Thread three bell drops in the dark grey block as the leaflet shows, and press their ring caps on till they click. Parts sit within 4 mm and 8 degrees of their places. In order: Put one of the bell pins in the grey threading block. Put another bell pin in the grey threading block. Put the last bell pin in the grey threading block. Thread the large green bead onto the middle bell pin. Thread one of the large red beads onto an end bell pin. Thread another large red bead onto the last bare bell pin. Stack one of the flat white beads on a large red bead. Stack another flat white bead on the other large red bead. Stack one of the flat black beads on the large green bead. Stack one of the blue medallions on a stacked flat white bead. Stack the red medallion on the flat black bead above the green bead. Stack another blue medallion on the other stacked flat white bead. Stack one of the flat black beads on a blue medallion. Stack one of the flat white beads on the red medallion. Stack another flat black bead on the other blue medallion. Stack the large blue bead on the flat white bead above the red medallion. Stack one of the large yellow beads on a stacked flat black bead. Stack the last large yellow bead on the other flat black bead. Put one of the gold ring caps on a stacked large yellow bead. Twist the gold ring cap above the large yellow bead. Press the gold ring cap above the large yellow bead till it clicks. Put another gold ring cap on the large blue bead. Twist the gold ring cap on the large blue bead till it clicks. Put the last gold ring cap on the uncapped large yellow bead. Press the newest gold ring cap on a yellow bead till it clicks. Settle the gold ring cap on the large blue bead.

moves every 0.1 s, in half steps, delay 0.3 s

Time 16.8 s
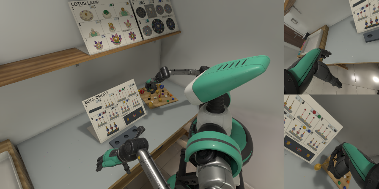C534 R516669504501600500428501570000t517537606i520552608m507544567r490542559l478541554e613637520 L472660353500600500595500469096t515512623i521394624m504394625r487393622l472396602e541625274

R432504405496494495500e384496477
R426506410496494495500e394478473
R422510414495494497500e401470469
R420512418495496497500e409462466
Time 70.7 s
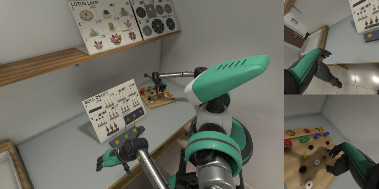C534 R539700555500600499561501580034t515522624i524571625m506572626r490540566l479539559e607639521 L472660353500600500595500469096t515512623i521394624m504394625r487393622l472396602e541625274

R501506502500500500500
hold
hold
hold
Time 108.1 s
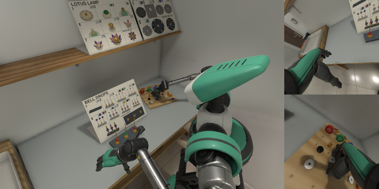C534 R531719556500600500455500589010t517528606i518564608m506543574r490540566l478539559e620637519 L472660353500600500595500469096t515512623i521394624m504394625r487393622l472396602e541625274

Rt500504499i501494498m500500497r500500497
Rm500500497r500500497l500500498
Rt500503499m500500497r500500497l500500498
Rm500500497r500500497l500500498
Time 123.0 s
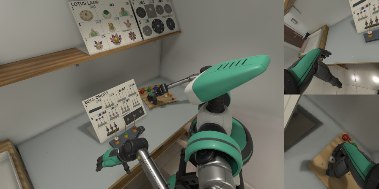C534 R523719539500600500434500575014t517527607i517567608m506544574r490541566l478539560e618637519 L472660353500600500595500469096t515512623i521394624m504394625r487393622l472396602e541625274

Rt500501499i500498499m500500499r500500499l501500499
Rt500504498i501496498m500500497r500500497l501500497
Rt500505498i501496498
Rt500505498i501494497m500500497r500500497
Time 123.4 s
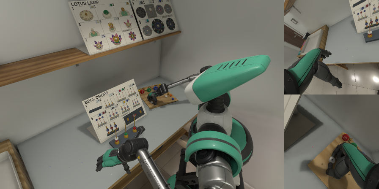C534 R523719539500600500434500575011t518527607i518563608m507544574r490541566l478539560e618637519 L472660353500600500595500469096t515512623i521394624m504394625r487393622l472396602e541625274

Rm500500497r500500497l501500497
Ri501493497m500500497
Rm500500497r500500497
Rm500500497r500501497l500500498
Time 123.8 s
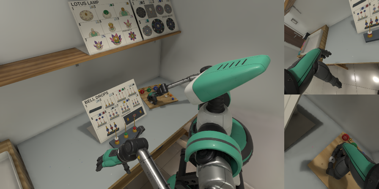C534 R523719539500600500434500575009t518529606i518563608m507544571r490541563l479539557e618637519 L472660353500600500595500469096t515512623i521394624m504394625r487393622l472396602e541625274

R500486497
R499466496t499503499m500500497r500501497l500501498
R496444477500498500500
R491430457500496500500
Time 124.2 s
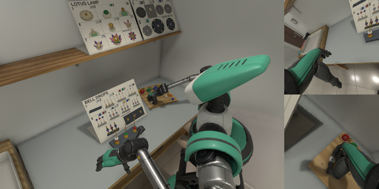C534 R523719539500600500434500575009t518530606i518563608m507544567r490541559l479539554e618637519 L472660353500600500595500469096t515512623i521394624m504394625r487393622l472396602e541625274

R489426435499494498500m500501498r500501499l500501499
R485428425499492498500
R480434419500492500500
R476440415500492500500
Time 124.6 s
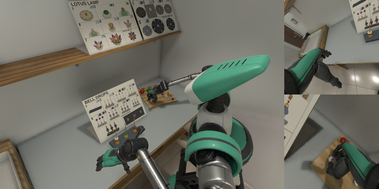C534 R522709534499600500432499574009t518530606i518563608m507544564r490541557l479540552e621635518 L472660353500600500595500469096t515512623i521394624m504394625r487393622l472396602e541625274

R472448413499492498500
R466456410499490498500
R461464407500490500500
R459470405500490500500
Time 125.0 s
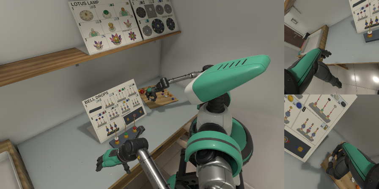C534 R518695517499600500429499570009t518530606i518563608m507545563r490542556l478541551e620634519 L472660353500600500595500469096t515512623i521394624m504394625r487393622l472396602e541625274

R458474407500490500500e416510507
R455476406499490498500e406504502
R452478406499490498500e402502498
R452480406500490500500
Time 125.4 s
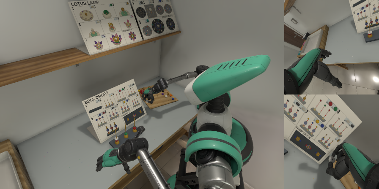C534 R511687498500600500424499565009t518530606i518563608m507545563r490542556l478541551e607637521 L472660353500600500595500469096t515512623i521394624m504394625r487393622l472396602e541625274

R452484406500490500500
R451484408498490501500t498503499r499501499l500501500
R455486415498490501500
R460488424500492500500e421496468
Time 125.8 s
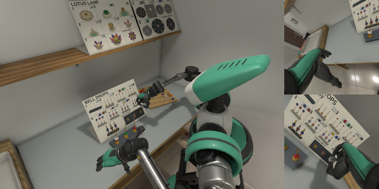C534 R501682478500600500419500559009t518530606i518563608m507545563r490542556l478541551e586638520 L472660353500600500595500469096t515512623i521394624m504394625r487393622l472396602e541625274

R471492443500494500500
R480494462500496500500
R490498482
R498498494
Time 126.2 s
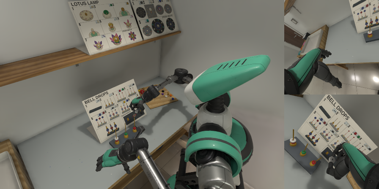C534 R492679460500600500416500554009t517530606i518564608m507545563r490543556l478542551e567638514 L472660353500600500595500469096t515512623i521394624m504394625r487393622l472396602e541625274

hold
hold
hold
R500500500
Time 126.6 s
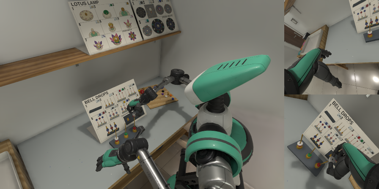C534 R489679455500600500415500552009t517530606i518564608m507545563r490543556l478542551e562638511 L472660353500600500595500469096t515512623i521394624m504394625r487393622l472396602e541625274

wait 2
R500500500
R500506500
R500510497
R500512497
R500510497
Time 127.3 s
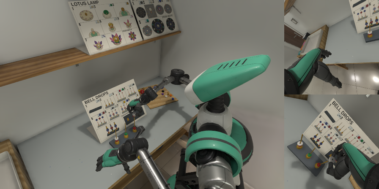C534 R489679455500600500415500552009t517530606i518564608m507545563r490543556l478542551e562638511 L472660353500600500595500469096t515512623i521394624m504394625r487393622l472396602e541625274

R502510499
R502510499
R500512500
R499512498
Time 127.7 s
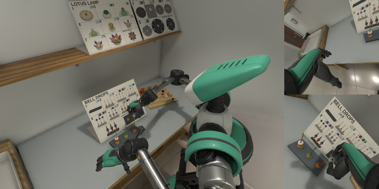C534 R489681455500600500415500552009t517530606i518564608m507545563r490543556l478542551e562639511 L472660353500600500595500469096t515512623i521394624m504394625r487393622l472396602e541625274

R498510501
R498510504
R498510507
R500510506
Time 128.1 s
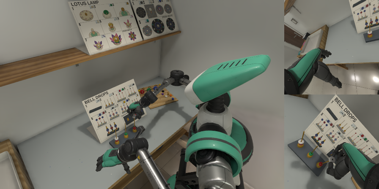C534 R489684454500600500415500552009t517530606i518564608m507545563r490543556l478542551e562640511 L472660353500600500595500469096t515512623i521394624m504394625r487393622l472396602e541625274

R501510502
R502510499
hold
R500502500i502492496
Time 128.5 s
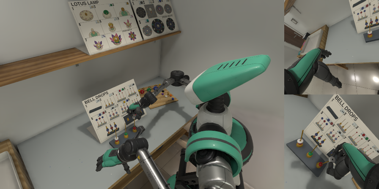C534 R489686456500600500415500552009t517530606i518564608m507545563r490543556l478542551e562641511 L472660353500600500595500469096t515512623i521394624m504394625r487393622l472396602e541625274

hold
hold
R500520500
R500540500
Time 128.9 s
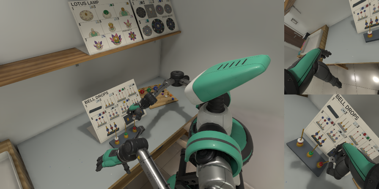C534 R489687455500600500415500552009t517530606i518563608m507545563r490543556l478542551e562642511 L472660353500600500595500469096t515512623i521394624m504394625r487393622l472396602e541625274

R500560500e503518500
R500568500e502520499
R500556500
R500538500
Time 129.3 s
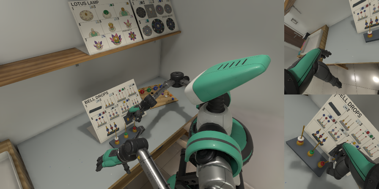C534 R489693455500600500415500552009t517530606i519563608m507545563r490543556l478542551e563644511 L472660353500600500595500469096t515512623i521394624m504394625r487393622l472396602e541625274

R500518500
hold
R500500500
R500500500
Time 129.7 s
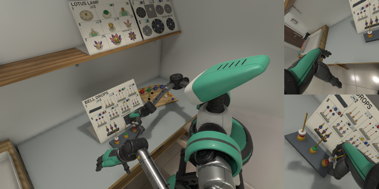C534 R489704455500600500415500552009t517530606i519563608m507545563r490543556l478542551e563647510 L472660353500600500595500469096t515512623i521394624m504394625r487393622l472396602e541625274

Rt499502499i500494497
Rt500501500i500498499
Rt500499500i500501500
Rt500498500i501501500
Rt500498500i501502500
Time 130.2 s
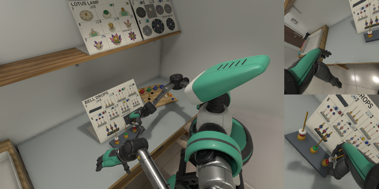C534 R489704455500600500415500552009t517530606i518563608m507545563r490543556l478542551e563648510 L472660353500600500595500469096t515512623i521394624m504394625r487393622l472396602e541625274

Rt500497500i500502500
Rt499494500i499506499m500499502r500499501l500499501
Ri498506499m500499505r500499502l500500503
Rt500497500m500498507r500498506l500499504
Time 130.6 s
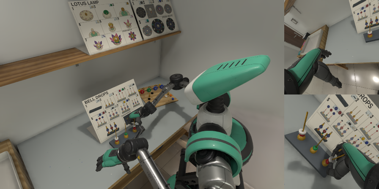C534 R489704455500600500415500552012t517528607i519565609m507545563r490543556l478542551e563648510 L472660353500600500595500469096t515512623i521394624m504394625r487393622l472396602e541625274

Rm500499507r500499504l501497504
R500496500m500500506r501497504l501498505
R500478500r500498503
R500454500m500500503r500499503
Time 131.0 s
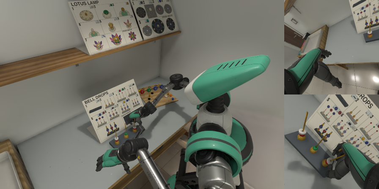C534 R489704455500600500415500552020t516522607i517571608m507544567r490542558l478541554e563648510 L472660353500600500595500469096t515512623i521394624m504394625r487393622l472396602e541625274

R502428499l500500502
R503412500r500500502e498462504
R505420506r500501502e502462506
R510436518500504500500l501500500
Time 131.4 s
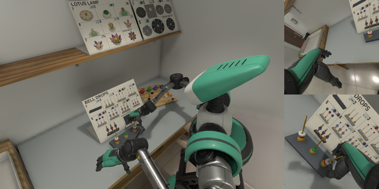C534 R489699455500600500415500552020t517522607i517572608m507543573r490539563l478539558e563646510 L472660353500600500595500469096t515512623i521394624m504394625r487393622l472396602e541625274

R525458544500512500500
R539470572500520500500
R551482591500526500500
R557490599500528500500
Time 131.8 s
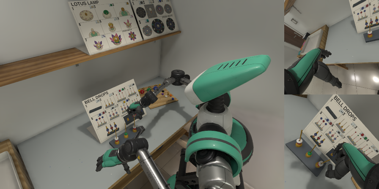C534 R490684457500600500415500553020t517522607i517572608m507543574r490540566l478539560e564640512 L472660353500600500595500469096t515512623i521394624m504394625r487393622l472396602e541625274

R557494602499528498500
R556496600499528498500e594486519
R552498601502528499500e587486511
R550502602502528499500e581490504
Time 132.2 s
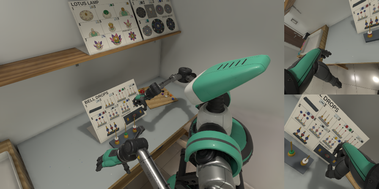C534 R499679474499600500425499567020t517522607i517572608m507543574r490540566l479539560e579638518 L472660353500600500595500469096t515512623i521394624m504394625r487393622l472396602e541625274

R546508604500530500500
R543512606500530500500
R538518607502528499500
R533522607502528499500
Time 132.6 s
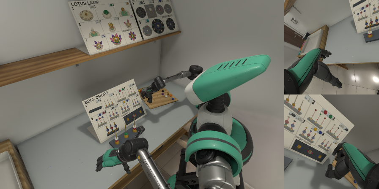C534 R510679496500600500440500580020t517522607i517572608m507543574r490540566l479539560e598636521 L472660353500600500595500469096t515512623i521394624m504394625r487393622l472396602e542624274

R527526607500528500500
R524532606500528500500
R520536608500526500500
R516540606501526502500
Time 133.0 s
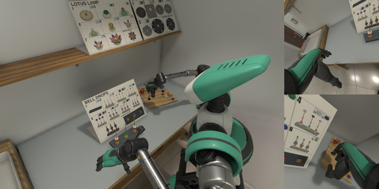C534 R518682518500600500459500591020t517522607i517572608m507543574r490540566l479539560e611635520 L472660353500600500595500469096t515512623i521394624m504394625r487393622l472396602e542624274

R514542604503526500500
R512544604503526500500
R512546604500526500500
R512548601500526500500
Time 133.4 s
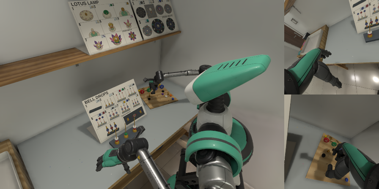C534 R522690541500600499477501597020t517522607i517572608m507543574r490540566l479539560e614635520 L472660353500600500595500469096t515512623i521394624m504394625r487393622l472396602e542624274

R508552588501522502500
R507554574503518500500
R504546547503512500500e469506504
R500536521e484502500
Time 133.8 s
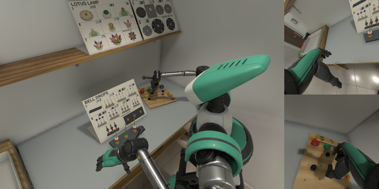C534 R525700563500600499496501600020t517522607i517572608m507543574r490540566l479539560e609637521 L472660353500600500595500469096t515512623i521394624m504394625r487393622l472396602e542624274

R497516505501502502500
hold
hold
hold
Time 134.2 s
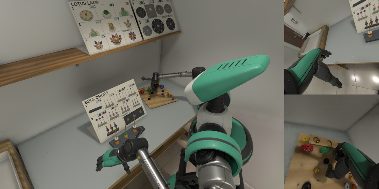C534 R526709574500600500505500600020t517522607i517572608m507543574r490540566l479539560e603640521 L472660353500600500595500469096t515512623i521394624m504394625r487393622l472396602e541625274

hold
R500502500
R500508500
R500512500
R499512498
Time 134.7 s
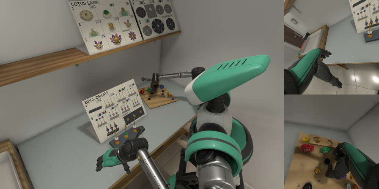C534 R526710574500600500506500600020t517522607i517572608m507543574r490540566l479539560e603640521 L472660353500600500595500469096t515512623i521394624m504394625r487393622l472396602e541625274

R499512498
R500510500
R500510500
R500510500
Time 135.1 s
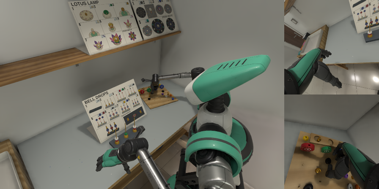C534 R525713574500600500506500600020t517522607i517572608m507543574r490540566l479539560e602640521 L472660353500600500595500469096t515512623i521394624m504394625r487393622l472396602e541625274

R502512499
R503512500
R500512500
R500512500
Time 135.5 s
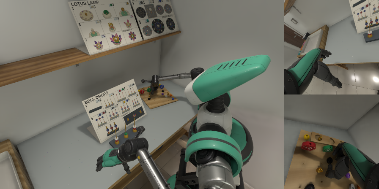C534 R525715574500600500506500600020t517522607i517572608m507543574r490540566l479539560e602641521 L472660353500600500595500469096t515512623i521394624m504394625r487393622l472396602e541625274

R500512500
R500510500
R500506500
R500506500
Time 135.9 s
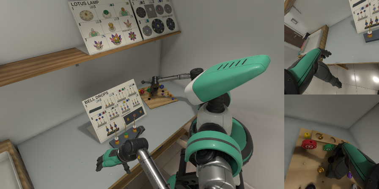C534 R526718574500600500506500600020t517522607i517572608m507543574r490540566l479539560e601642521 L472660353500600500595500469096t515512623i521394624m504394625r487393622l472396602e541625274

R500506500
R500500500
hold
hold
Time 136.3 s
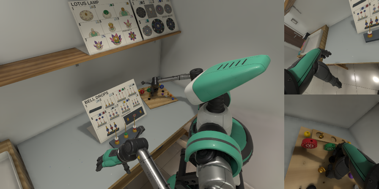C534 R526719574500600500506500600020t517522607i517572607m507543574r490540566l479539560e601642521 L472660353500600500595500469096t515512623i521394624m504394625r487393622l472396602e541625274

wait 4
Rt501505500i501495501
hold
R499500498i500495500
Ri500495500
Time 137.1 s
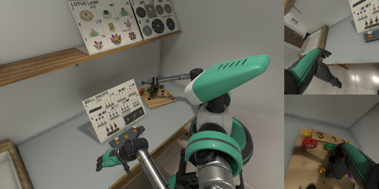C534 R526719574500600500506500600020t517522607i517572607m507543574r490540566l479539560e601642521 L472660353500600500595500469096t515512623i521394624m504394625r487393622l472396602e541625274

Rt500501500i500495500
Rt500502500i501495500
Ri500497500
Rt500501499i500498499m500500499
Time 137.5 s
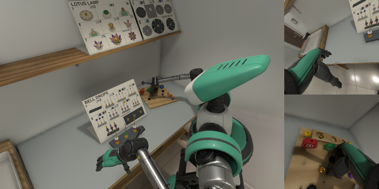C534 R525719574500600500506500600012t518527607i517566608m507543574r490540566l479539560e601642521 L472660353500600500595500469096t515512623i521394624m504394625r487393622l472396602e541625274

Rt500503498i501496498m500500497r500500497l500500498
Rt500504497
Rt500505498i501494498m500500497r500500497l501500497
Rm500500497r500500497
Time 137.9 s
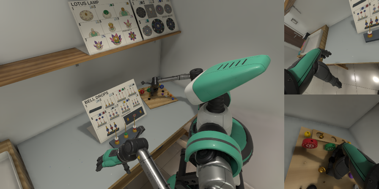C534 R525719574500600500506500600010t517528607i518563608m507543574r490540566l479539560e601642521 L472660353500600500595500469096t515512623i521394624m504394625r487393622l472396602e541625274

Rm500500497l501501498
Ri501493497m500500497r500500497l500500498
hold
R502490499m500500497r500501497l500500498
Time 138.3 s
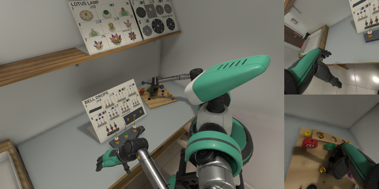C534 R525719574500600500506500600008t518530606i518563608m507543570r490540562l479539557e601642521 L472660353500600500595500469096t515512623i521394624m504394625r487393622l472396602e541625274

R502472496
R499454477500496500500m500500497r500501498l500501498
R495442449500488500500
R492442424500484500500m500501498r500501498l500501498
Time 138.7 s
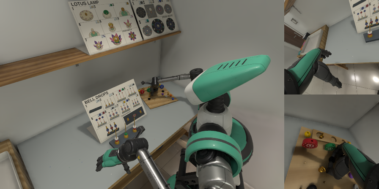C534 R525718573500600500506500600008t518530606i518563608m507543567r490540559l479540554e601642521 L472660353500600500595500469096t515512623i521394624m504394625r487393622l472396602e541625274

R492448409500480500500
R491454402500478500500
R491456399500478500500m500501499r499502499l500501499
R491456399499480498500
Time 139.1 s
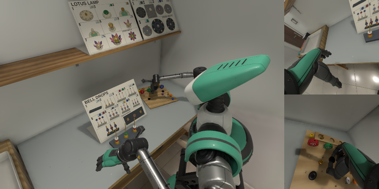C534 R525708564500600500499500600008t518530606i518563608m507543564r490541557l478541552e607639521 L472660353500600500595500469096t515512623i521394624m504394625r487393622l472396602e541625274

R490456397499478498500
R487458397499478498500
R483462398499478498500
R476464396497476500500
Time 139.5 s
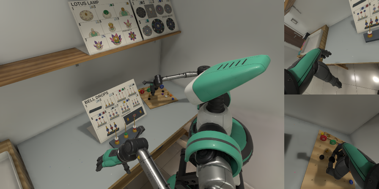C534 R523698543499600501484499599009t518530606i518563608m507545563r490543556l478542551e613636520 L472660353500600500595500469096t515512623i521394624m504394625r487393622l472396602e541625274

R471468398497476500500
R466472397499476498500
R461476398500476500500e437502504
R455476401500476500500
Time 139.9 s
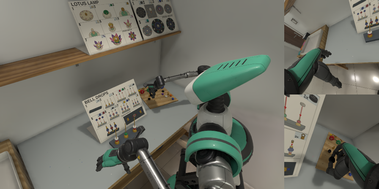C534 R520690522500600500468499595009t518530606i518563608m507545563r490543556l478542551e611636520 L472660353500600500595500469096t515512623i521394624m504394625r487393622l472396602e541625274

R454478402500476500500
R451484402499476498500
R450484403499476498500
R447486406498476501500
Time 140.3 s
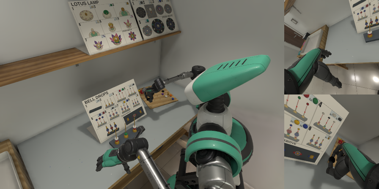C534 R512684501499600501452499588009t518530606i518563608m507545563r490543556l478542551e599637521 L472660353500600500595500469096t515512623i521394624m504394625r487393622l472396602e541625274

R444488406498476501500e412500476
R442488407500476500500e409496469
R441490408500476500500e413498465
R441494408498476501500e418502458
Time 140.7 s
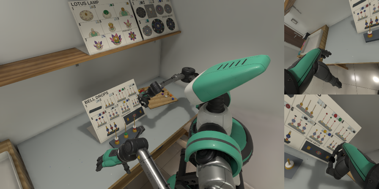C534 R502681481500600500437500578009t518530606i518563608m507545563r490543556l478542551e581639519 L472660353500600500595500469096t515512623i521394624m504394625r487393622l472396602e541625274

R439492410498476501500e422500454
R442494415500478500500e428498451
R444496424501480502500e439500452
R456496440500484503500e456500462
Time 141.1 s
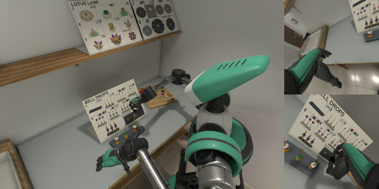C534 R489679461500600500425500566009t518530606i518563608m507545563r490543556l478542551e562639511 L472660353500600500595500469096t515512623i521394624m504394625r487393622l472396602e541625274

R470498460498488501500t499502500i502492496e472500474
R484502479
R493498492
hold
